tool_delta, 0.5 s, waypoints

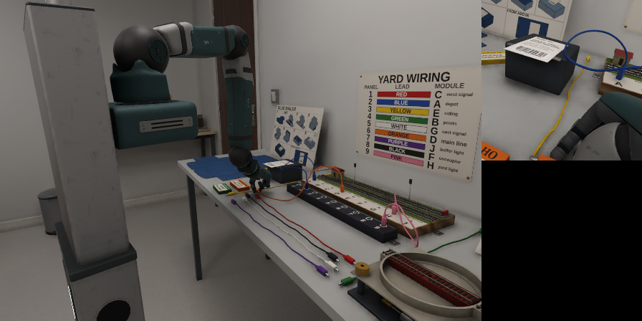R 50 402 1133, -18 87 45, 92 -1 39, 2, tips 15 34 124, 16 58 126, 6 44 74. Base. Camera 417, -1 24 97, 100 4 0

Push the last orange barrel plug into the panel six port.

R496498502482544521498t500502500i500498499m500500499 B500500500
